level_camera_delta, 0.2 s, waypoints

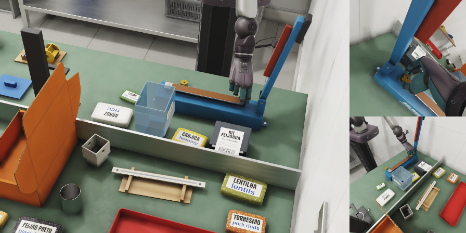R 272 1133 1220, 0 100 -1, -8 -1 -100, 20, tips 16 29 124, 24 63 126, 6 64 125, -10 41 58, -21 40 53. Base. Camera 2055, 3 71 70, 100 -4 0

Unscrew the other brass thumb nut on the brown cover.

R500500500500461499485t499512497i499492498m500494498r500500499l500501498 B500500500
